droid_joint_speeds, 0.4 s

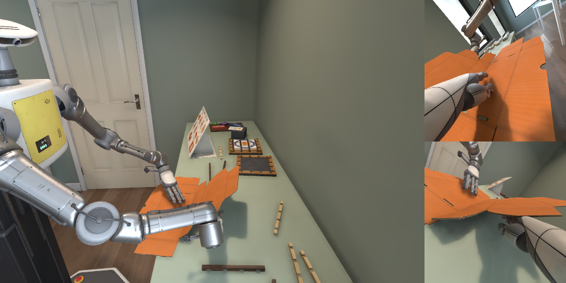R joints 45 20 -40 49 97 -55 -77, 697 -79 779, 5 26 -96, 18 95 27, 38, tips 30 104 101, 29 155 104, 5 162 115, -19 156 105. L joints 5 40 -31 103 66 -45 -42, 499 221 761, 9 -17 -98, -46 87 -19, 45, tips 29 -100 106, 29 -155 104, 4 -166 110, -19 -153 110. Torso joints 836. Base. Camera 651 -824 1524, 7 92 -39, 100 -8 -2

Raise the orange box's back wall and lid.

[0.01, -0.01, 0.00, -0.02, 0.01, -0.01, -0.01, 0.64, 0.000, 0.000, 0.000, 0.000, 0.000, 0.000, 0.000, 0.000, 0.000, 0.000, 0.000, 0.000, 0.01, -0.04, -0.04, -0.16, 0.08, 0.07, -0.15, 0.55, 0.004, -0.009, -0.011, 0.000, 0.000, 0.000, 0.000, 0.000, 0.000, 0.000, 0.000, 0.000, 0.000, 0.000, 0.000, 0.000]
